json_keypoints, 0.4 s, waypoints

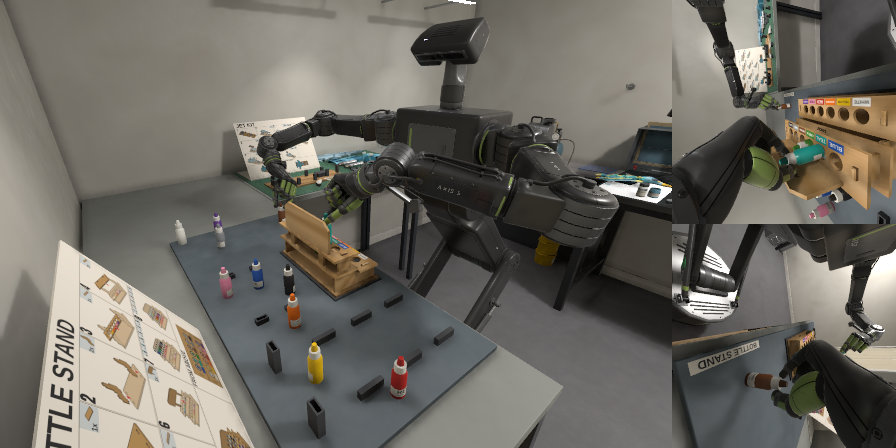R 410 -350 884, 49 29 -82, -51 86 1, 10, tips 15 29 124, 15 65 126, 6 43 74, -10 40 66, -21 39 60. L 469 21 982, 59 -39 -70, 57 82 2, 6, tips 16 -32 125, 15 -61 125, 7 -45 62, -10 -43 56, -22 -42 51. Base. Camera 850 588 1283, -53 -74 -42, -81 59 -1
{"right": {"points": [350.9, -385.0, 982.1, 417.3, -362.6, 883.6, 402.4, -337.2, 883.8], "thumb": [14.9, 29.4, 124.1], "index": [15.5, 64.6, 125.5], "middle": [5.9, 43.1, 74.3], "ring": [-9.8, 40.3, 65.8], "little": [-21.0, 39.3, 59.7]}, "left": {"points": [397.5, 68.2, 1065.8, 476.1, 31.5, 981.9, 461.6, 10.4, 981.5], "thumb": [16.0, -32.3, 124.6], "index": [15.5, -60.9, 125.5], "middle": [6.7, -44.9, 62.3], "ring": [-10.2, -43.2, 55.6], "little": [-21.9, -41.8, 50.6]}, "base": [0.0, 0.0, 0.000]}

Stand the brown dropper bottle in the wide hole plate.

{"right": {"points": [350.3, -384.4, 979.6, 416.1, -360.8, 881.1, 402.7, -337.9, 881.2], "thumb": [14.8, 31.6, 124.1], "index": [15.5, 59.8, 125.5], "middle": [5.9, 43.3, 74.5], "ring": [-9.6, 40.5, 65.1], "little": [-20.7, 39.3, 59.7]}, "left": {"points": [397.7, 68.7, 1063.6, 473.9, 29.3, 979.1, 462.6, 12.8, 978.9], "thumb": [17.7, -44.4, 121.3], "index": [17.1, -50.3, 122.4], "middle": [6.7, -45.0, 62.3], "ring": [-9.7, -42.1, 55.8], "little": [-21.5, -41.7, 50.6]}, "base": [-0.2, 0.3, 0.000]}
